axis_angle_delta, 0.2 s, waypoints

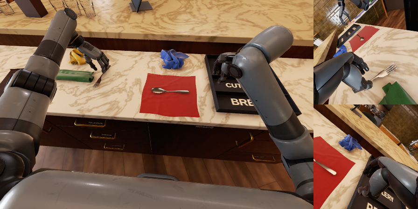R 534 -220 142, -1 0 -100, 100 1 -1, 41, tips 17 18 124, 26 75 124, 6 75 124, -15 75 121. L 639 364 53, 1 2 -100, 9 100 2, 30, tips 17 -24 124, 26 -70 125, 6 -70 125, -15 -70 121. Base. Head 5 56. Camera 121 6 510, 56 5 -83, 8 -100 0

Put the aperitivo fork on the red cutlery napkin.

right position: 0.0 0.0 0.0; gripper: 4.0; index: 0.0 0.0 0.0; ring: 0.0 0.0 0.0
left position: 0.1 0.1 -0.5; rotation: -0.01 0.02 -1.00 0.5; gripper: 3.4; thumb: 0.0 0.2 -0.1; index: 0.0 -0.2 0.0; middle: 0.0 -0.2 -0.1; ring: 0.0 -0.2 0.0
base: 0.0 0.0 0.0
